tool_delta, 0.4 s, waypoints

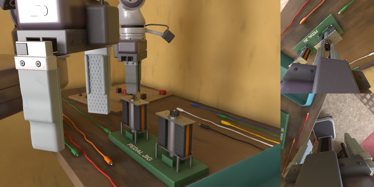R -69 93 256, 0 100 0, -29 0 -96, 94. L -18 149 626, 0 100 0, 27 0 96, 16. Base. Camera 304, 0 25 97, 100 1 0

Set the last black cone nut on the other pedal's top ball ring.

R500500500 L501501510500499502484 B500501500
